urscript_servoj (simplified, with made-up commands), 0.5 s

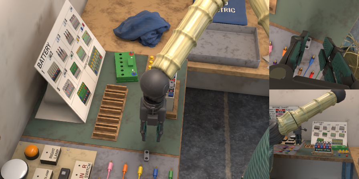R joints 123 31 59 129 -74 -64 -33, 530 -34 95, 0 -1 -100, -87 -49 1, 34. Torso joints 604. Camera 124 715 1133, 38 -60 -70, -83 -55 2
servoj([2.1544, 0.5398, 1.0255, 2.2508, -1.2930, -1.1230, -0.5784])
rq_move(178)
set_torso([0.604])

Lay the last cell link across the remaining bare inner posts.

servoj([2.1045, 0.4595, 1.0188, 2.2373, -1.3433, -1.0691, -0.5174])
